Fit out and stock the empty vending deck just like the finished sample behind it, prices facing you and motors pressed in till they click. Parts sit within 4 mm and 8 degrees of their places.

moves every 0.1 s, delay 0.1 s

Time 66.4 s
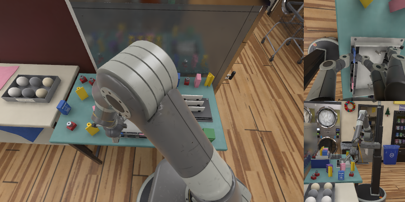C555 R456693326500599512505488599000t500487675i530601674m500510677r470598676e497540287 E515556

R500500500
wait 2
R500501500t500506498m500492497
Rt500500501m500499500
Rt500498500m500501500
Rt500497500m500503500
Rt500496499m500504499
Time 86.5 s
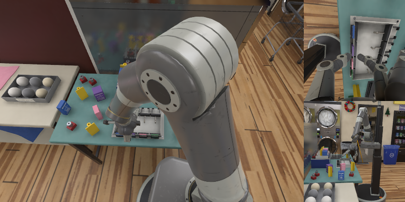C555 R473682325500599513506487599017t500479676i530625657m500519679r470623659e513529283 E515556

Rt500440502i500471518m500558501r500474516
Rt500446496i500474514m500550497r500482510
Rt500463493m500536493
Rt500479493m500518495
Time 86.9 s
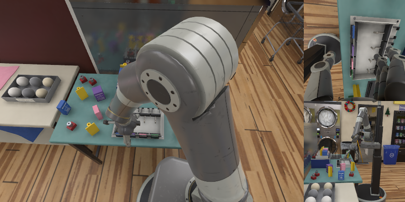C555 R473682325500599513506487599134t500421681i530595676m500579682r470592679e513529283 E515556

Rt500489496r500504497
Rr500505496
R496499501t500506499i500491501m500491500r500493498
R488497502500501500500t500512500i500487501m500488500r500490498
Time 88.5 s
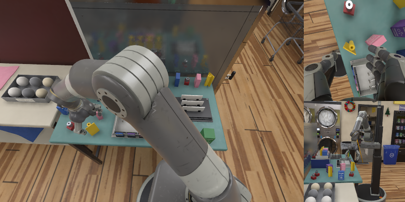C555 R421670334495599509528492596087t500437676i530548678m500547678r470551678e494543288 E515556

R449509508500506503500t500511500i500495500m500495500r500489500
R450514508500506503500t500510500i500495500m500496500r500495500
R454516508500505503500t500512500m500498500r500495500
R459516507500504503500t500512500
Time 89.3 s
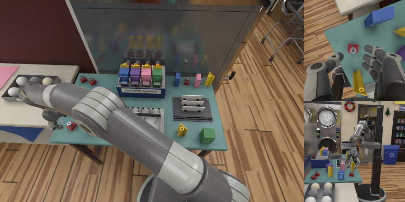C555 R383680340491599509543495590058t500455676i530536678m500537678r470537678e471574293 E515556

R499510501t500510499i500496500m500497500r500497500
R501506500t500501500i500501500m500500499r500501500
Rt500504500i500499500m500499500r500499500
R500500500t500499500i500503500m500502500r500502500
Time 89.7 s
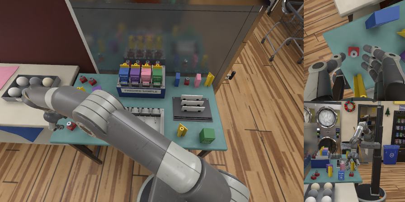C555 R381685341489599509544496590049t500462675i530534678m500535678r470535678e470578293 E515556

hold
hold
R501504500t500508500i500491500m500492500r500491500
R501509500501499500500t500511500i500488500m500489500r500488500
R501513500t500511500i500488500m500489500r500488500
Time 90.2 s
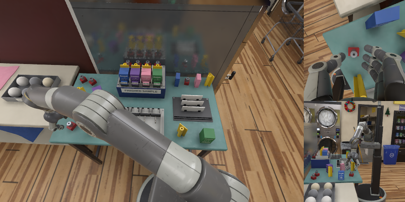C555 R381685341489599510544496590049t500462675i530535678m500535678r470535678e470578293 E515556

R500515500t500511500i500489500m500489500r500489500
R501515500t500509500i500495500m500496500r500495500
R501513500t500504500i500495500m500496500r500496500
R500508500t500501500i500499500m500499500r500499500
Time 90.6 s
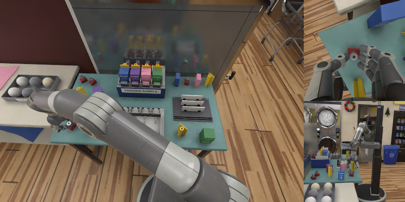C555 R381691341489599510543495590024t500475675i530521678m500522678r470521678e469582294 E515556

R500505500t500505498i500497499m500495499r500496499
Rt500512496i500494498m500492498r500494498
Rt500513495i500493497m500491497r500493497
Rt500514495i500493498m500489497r500493498
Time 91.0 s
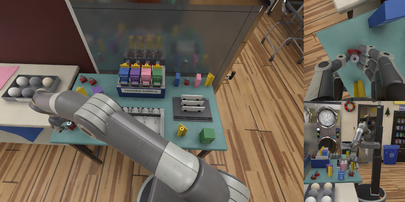C555 R381694341489599510543495590022t500477675i530518677m500522678r470518677e468583294 E515556

hold
R501499500t500511496m500487496
R501493500t500510497m500486496
R501485501t500508497m500487496
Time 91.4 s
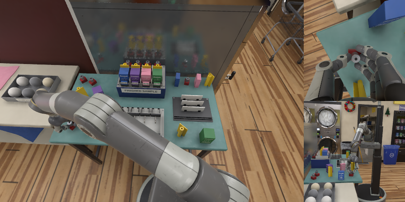C555 R381694341489599510543495590020t500480674i530512675m500524679r470511675e468583294 E515556

R505478501500498500500t500507498i500501501m500488497r500501501
R511477502500494500500t500505499m500489497
R521476505500490500500t500504499i500502501r500502501
R530475508500486500500
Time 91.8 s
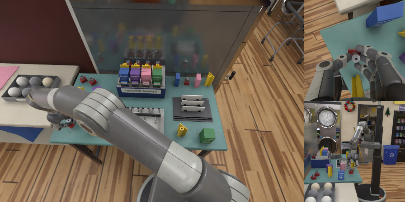C555 R383686341489599510539495592021t500480675i530512676m500524679r470512676e471576294 E515556

R537473510500482500500t500504499m500490497
R542472511499479499500t500503500i500501501r500502501
R544473511499478499500t500502500i500502501m500491498
R545476512499478499500
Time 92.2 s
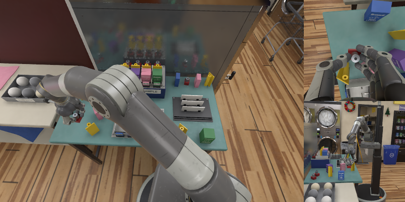C555 R396676345486599508518495598021t500479675i530513676m500524679r470512676e485560298 E515556

R547481512499477499500t500502499m500493498r500502500
R549487513499475499500t500502499i500502500
R551495513499475500500t500501499m500494498r500502500
R551501513499475500500i500502501e539491518
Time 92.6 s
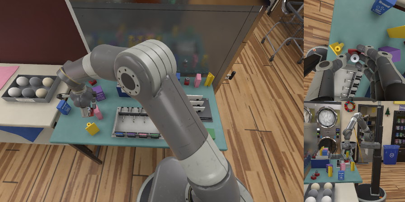C555 R419666350485599502478495597022t500477676i530515677m500522679r470515677e502548304 E515556

R551505513499475499500t500503499i500500501m500493498
R550508514500475499500t500506498i500499500m500493498r500499500
R550510513500475499500t500508498i500497499m500492498r500498500
R550510513499475499500
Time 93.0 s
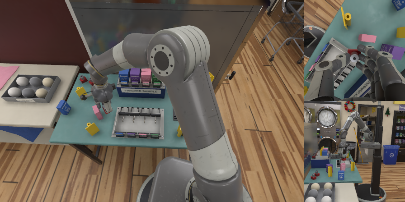C555 R441668356486599496443495582022t500476676i530516678m500521679r470516677e518545310 E515556

R550511513499475500500t500506498
R549512513499475500500t500504499i500501500m500493498
R549511513500475499500t500503499r500501500
R549511512500476499500t500502500m500494498
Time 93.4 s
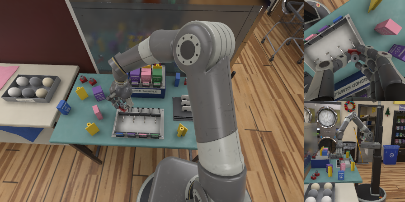C555 R463673361488599491416495554021t500478676i530514677m500522679r470514677e532546316 E515556

R546511511500477500500t500501500i500502501r500502501
R543511511500479500500m500495498
R536510509500482499500
R528511507500486499500r500501500
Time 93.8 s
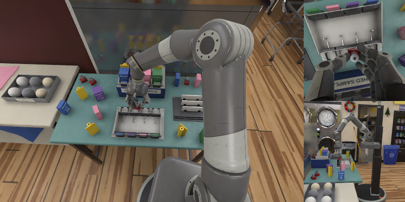C555 R484678367492599488403495522022t500476677i530516678m500522679r470515678e543548320 E515556

R518514505500491499500t500502499m500496499
R509517503500495500500
R503516501500498500500i500501500
R501513500
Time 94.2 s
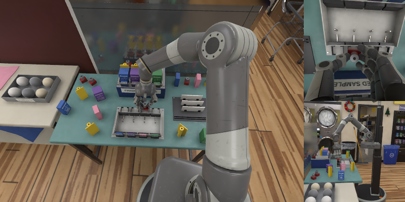C555 R492684369494599486400495506023t500476676i530516678m500522679r470516678e547551323 E515556

R500508499t500503499m500495499
Rt500504499i500499500r500499500
R500500500
Rm500495498
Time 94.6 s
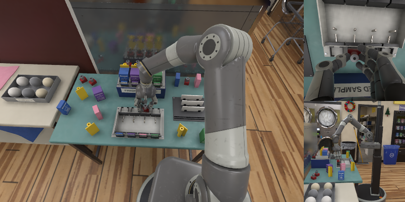C556 R493688369494599486400495506022t500476676i530517678m500522679r470516678e547553325 E515556

hold
Rt500503499r500501500
Rt500502499i500501500m500496499
hold
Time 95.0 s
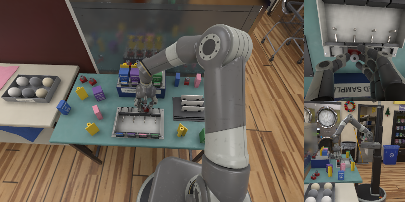C555 R493688369495599487400495506022t500476676i530516678m500522679r470516678e547553325 E515556

R500500500
R499501500499500499500t500503499m500495498
R499502500t500504499i500499500m500494498r500499500
R499503501t500505499
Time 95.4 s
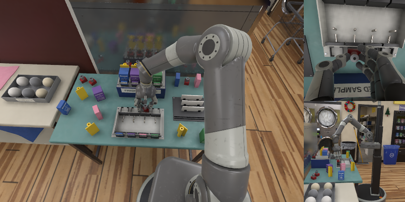C555 R493688369495599486400496506022t500476676i530517678m500522679r470516678e546554325 E515556

R500503500t500505498i500498499
R501504500
R500505499t500504499
R500506500t500503499i500501500
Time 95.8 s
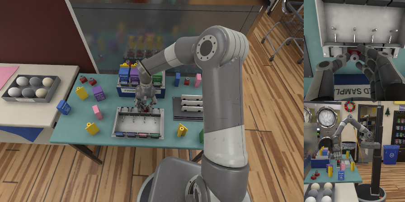C555 R492690369495599486400496506022t500477676i530515677m500522679r470516678e546555326 E515556

R500506500t500504499
R500506500
R500506500
R500508500i500499500m500494498
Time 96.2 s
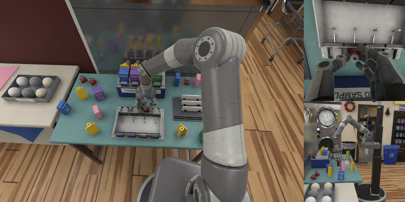C555 R492692369495599486400496506022t500477676i530516677m500522679r470516678e545556327 E515556

R500511500t500505499r500499500
R501513500
R501514500t500508498i500499500
Rt500508497i500498499m500493500r500498499
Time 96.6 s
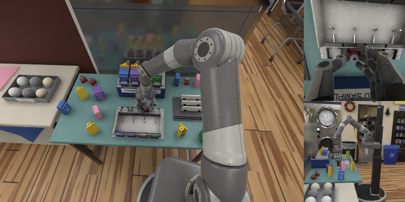C555 R492694370495599486400496506021t500476676i530515677m500521677r470515678e545557329 E515556

R500513500499500499500t500509497
R500508500r500498499
R500503500t500511497i500498500m500492500r500498499
R500498500t500512496m500491499r500498499
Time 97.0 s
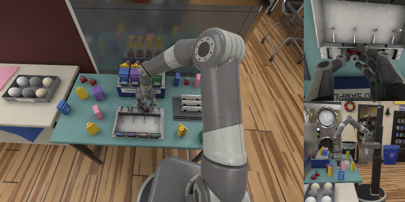C555 R492693369495599486400496506021t500477675i530514676m500521677r470513677e545557328 E515556

R500495500
R500494500t500509497m500492498
R499493500t500507498i500501500m500492498r500501501
Rt500504499i500502501m500492498r500502501
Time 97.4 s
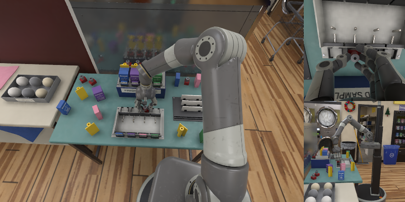C556 R493692369495599485400496506021t500478676i530512677m500523679r470512676e546556327 E515556

Rt500503499i500503501m500493498r500503501
Rt500503499i500503501m500494498r500503501
R500498500t500502499
Rt500502499m500496498
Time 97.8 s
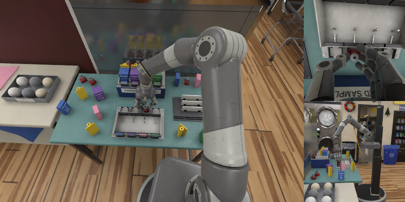C556 R492691369496599485400497506022t500476676i530515677m500522679r470514677e545556327 E515556

R500500500t500501500i500499500m500499500r500499500
Rt500499500i500499500m500501500r500500499
Rt500498500i500501500m500503501r500501500
R500498500t500497500i500504500m500504500r500503500
R500491500t500496500i500505500m500505500r500505500
R501482500t500489499i500515500m500510499r500515500
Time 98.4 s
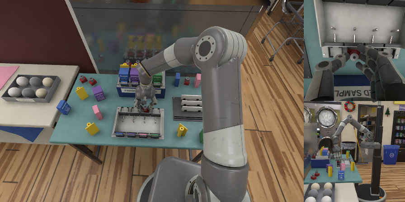C555 R492691369496599485400496506027t500474677i530516678m500524680r470516677e545556327 E515556

R503474500500501500500t500488500i500518501m500512499r500518501
R505470502500503500500t500490499i500516500m500509499r500516501
R511466509500506500500i500509500
R517463514499510500500
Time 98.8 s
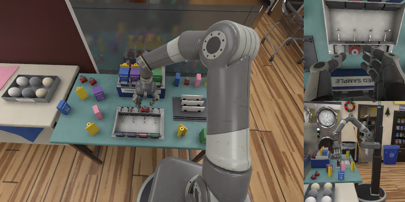C555 R494679370495599486401496509050t500463676i530534678m500536678r470534678e547550322 E515556

R523460518499514500500t500499500
R526458521500516500500
R528457522500516500500
R528458522499517500500
